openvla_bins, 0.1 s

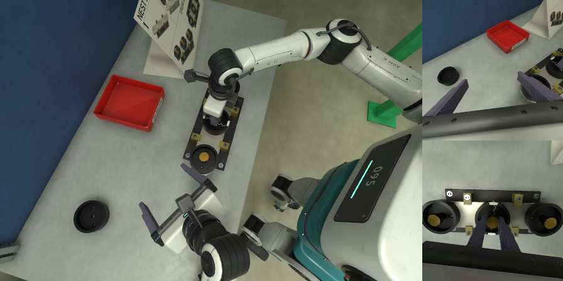R 18 -77 709, -5 33 94, 40 -86 32, 29. L -116 120 542, -54 -25 81, 70 -66 26, 128. Base. Camera 725, 5 -33 -94

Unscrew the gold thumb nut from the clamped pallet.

128 128 128 129 119 105 77 128 128 128 128 128 128 255 128 128 128
